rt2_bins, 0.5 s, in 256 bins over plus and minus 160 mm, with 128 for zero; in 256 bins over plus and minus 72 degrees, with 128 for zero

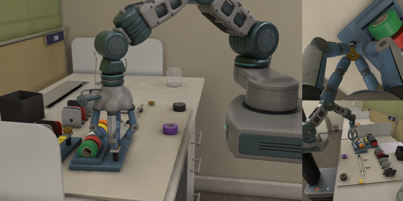R 465 153 86, 0 0 -100, 21 -98 0, 20, tips 0 -19 156, 20 0 156, 0 20 156, -19 0 156. Base. Camera 138 1038 480, 24 -93 -29, -97 -24 -1

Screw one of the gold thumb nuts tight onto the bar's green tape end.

0 128 128 128 128 128 127 208 128 123 129 136 128 130 128 135 130 120 128 130 128 128 128
